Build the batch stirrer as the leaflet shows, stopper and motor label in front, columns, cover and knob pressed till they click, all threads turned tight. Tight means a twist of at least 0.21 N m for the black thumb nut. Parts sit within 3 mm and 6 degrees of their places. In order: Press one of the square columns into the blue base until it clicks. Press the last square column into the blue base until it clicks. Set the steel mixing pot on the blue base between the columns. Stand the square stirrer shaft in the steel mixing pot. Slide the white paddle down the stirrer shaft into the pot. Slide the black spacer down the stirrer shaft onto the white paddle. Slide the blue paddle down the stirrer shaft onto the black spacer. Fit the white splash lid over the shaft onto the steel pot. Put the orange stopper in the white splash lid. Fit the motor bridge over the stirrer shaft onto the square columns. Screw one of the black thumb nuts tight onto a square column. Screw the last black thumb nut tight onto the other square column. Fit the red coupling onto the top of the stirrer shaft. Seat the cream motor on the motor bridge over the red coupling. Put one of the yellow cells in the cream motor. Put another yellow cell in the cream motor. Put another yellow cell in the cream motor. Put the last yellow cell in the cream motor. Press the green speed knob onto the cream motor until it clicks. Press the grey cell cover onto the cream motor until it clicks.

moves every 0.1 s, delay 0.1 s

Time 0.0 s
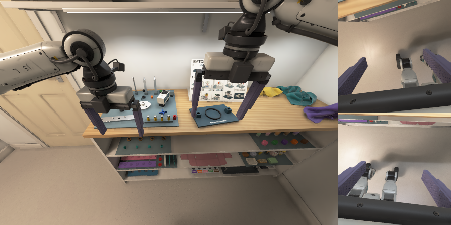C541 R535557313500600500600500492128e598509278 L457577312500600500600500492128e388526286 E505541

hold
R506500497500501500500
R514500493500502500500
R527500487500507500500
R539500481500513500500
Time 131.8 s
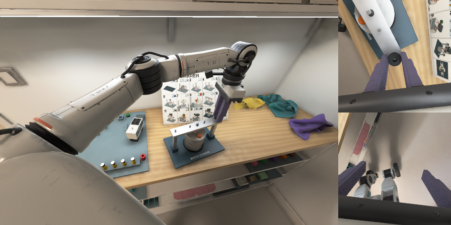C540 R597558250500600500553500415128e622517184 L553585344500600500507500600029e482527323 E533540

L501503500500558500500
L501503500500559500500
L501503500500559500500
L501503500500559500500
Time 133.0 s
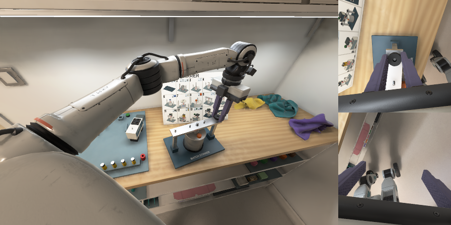C540 R597558250500600500553500415128e622517184 L554586344500600500546500411029e482528323 E533540

hold
hold
L500500500500500500500
hold
hold
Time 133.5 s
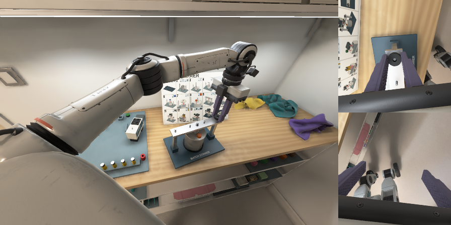C540 R597558250500600500553500415128e622517184 L554586344500600500542500409029e482528323 E533540

hold
L500500500500500500510
L500500500500500500509
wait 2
L500500500500499500500
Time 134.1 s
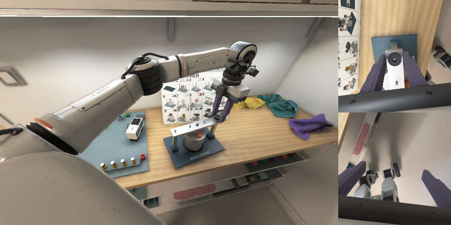C540 R597558250500600500553500415128e622517184 L554586344500600500542500409039e482528323 E533540

L500501500500481500500
L500502500500459500500
L499502500500448500500
L499501500500445500500
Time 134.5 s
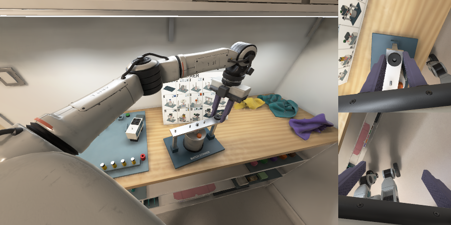C540 R597558250500600500553500415128e622517184 L554586344500600500568500426038e482528323 E533540

L499500500500445500500
L500500500500445500500
L500500500500445500500
L500500500500445500500
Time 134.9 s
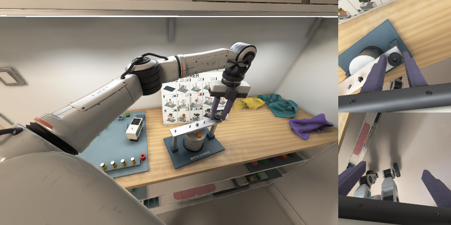C540 R597558250500600500553500415128e622517184 L553586344500600500600500502038e482528323 E533540

L500500500500445500500
L500500500500445500500
L500500500500445500500
L500500500500446500500
